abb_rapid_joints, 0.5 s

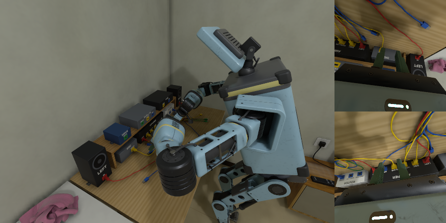R joints 94 18 -88 110 38 -92 90, 495 -21 97, 51 0 -86, 0 100 0, 35. L joints 111 67 -100 132 50 -70 73, 470 283 140, 50 0 -87, 0 100 0, 28. Torso joints 420. Base. Camera 105 805 706, 41 -78 -48, -89 -46 -1
T_ROB_R: MoveAbsJ [94.0,18.4,-88.4,109.6,38.5,-91.9,89.7], vmax, fine, tool0;
T_ROB_R: g_MoveTo 34.7;
T_ROB_L: MoveAbsJ [110.7,67.2,-100.0,131.9,50.1,-69.8,73.2], vmax, fine, tool0;
T_ROB_L: g_MoveTo 27.8;
Set_torso [420.2];
Set_base [0.0,0.0,0.0];

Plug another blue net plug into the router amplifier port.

T_ROB_R: MoveAbsJ [92.6,18.6,-88.9,117.2,38.1,-97.5,94.5], vmax, fine, tool0;
T_ROB_L: MoveAbsJ [110.7,67.3,-100.1,131.9,50.0,-69.7,73.2], vmax, fine, tool0;
Set_base [0.2,0.1,0.0];
